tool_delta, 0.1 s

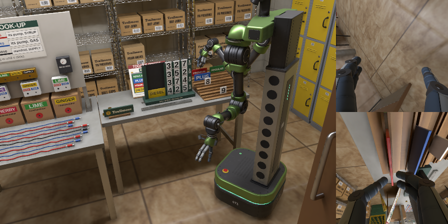R 224 848 2294, -41 90 -18, 32 -5 -95, 17, tips 0 -18 146, 12 17 146, -12 17 147. L 157 1066 1287, -38 81 -45, 52 59 62, 126, tips 0 75 145, 12 -74 147, -12 -74 147. Base. Camera 1760, -3 49 87, 100 6 0

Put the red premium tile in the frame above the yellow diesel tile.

R509500507500500500501t500500500i500500500m500501500 L500500500500500500500 B500500500
